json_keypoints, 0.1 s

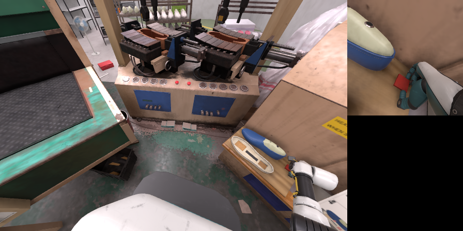R 473 -578 726, 0 0 -100, 84 -54 0, 21, tips 17 20 107, 17 69 108, 6 43 74, -10 40 66, -22 39 60. Base. Head 19 50. Camera 73 20 1478, 59 22 -78, 33 -94 -1
{"arm": {"points": [472.7, -577.9, 845.5, 455.3, -566.8, 725.6, 489.7, -588.7, 725.5], "thumb": [16.5, 20.3, 106.9], "index": [17.0, 68.8, 108.0], "middle": [6.2, 43.3, 74.1], "ring": [-9.8, 39.9, 66.2], "little": [-21.6, 39.1, 59.8]}, "base": [0.0, 0.0, 0.000], "head": [0.336, 0.871]}

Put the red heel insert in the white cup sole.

{"arm": {"points": [472.5, -577.9, 845.3, 456.7, -567.9, 725.3, 487.9, -587.7, 725.2], "thumb": [17.1, 24.5, 105.3], "index": [18.0, 66.5, 106.4], "middle": [6.2, 43.3, 71.6], "ring": [-9.8, 39.9, 63.7], "little": [-20.6, 39.1, 57.8]}, "base": [0.0, -0.2, 0.000]}
